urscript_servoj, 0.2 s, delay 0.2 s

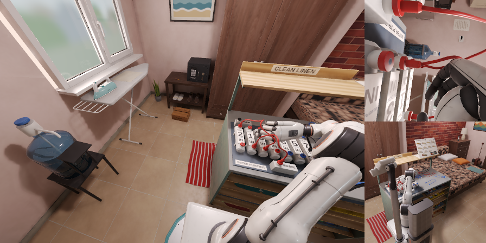R joints 40 43 77 7 132 117, 627 -169 980, 63 57 -53, -61 78 12, 16, tips 24 40 154, 24 93 157, 8 62 106, -14 57 94, -30 55 85. Torso joints 470. Base. Head 14 43. Camera 22 174 1541, 71 17 -69, 23 -97 0
servoj([0.6965, 0.7498, 1.3397, 0.1262, 2.3050, 2.0496])
rq_move(224)
set_thumb([0.024, 0.040, 0.154])
set_index([0.024, 0.093, 0.157])
set_middle([0.008, 0.062, 0.106])
set_ring([-0.014, 0.057, 0.094])
set_little([-0.030, 0.055, 0.085])
set_torso([0.470])
set_base([0.000, 0.000, 0.0000])
set_head([0.2359, 0.7573])

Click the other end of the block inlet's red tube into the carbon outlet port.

servoj([0.7895, 0.7665, 1.2967, -0.0323, 2.4557, 1.9123])
set_index([0.024, 0.092, 0.156])
set_middle([0.009, 0.062, 0.106])
set_ring([-0.015, 0.057, 0.094])
set_little([-0.029, 0.055, 0.085])
